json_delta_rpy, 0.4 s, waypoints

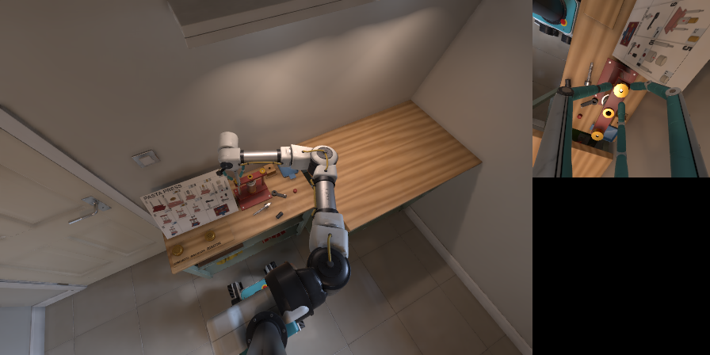R 580 -132 248, 0 0 -100, 100 -8 0, 41, tips 0 -27 200, 23 13 200, -23 14 199. Camera 39 -37 1212, 44 -21 -87, -44 -90 0

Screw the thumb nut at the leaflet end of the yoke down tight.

{"arm": {"position": {"x": 0.0, "y": 0.0, "z": -13.7}, "grip": 0.21, "thumb": {"thumb_x": 0.0, "thumb_y": 4.0, "thumb_z": 0.0}, "index": {"index_x": -3.0, "index_y": -2.0, "index_z": 0.0}, "middle": {"middle_x": 2.0, "middle_y": -2.0, "middle_z": 0.0}}}
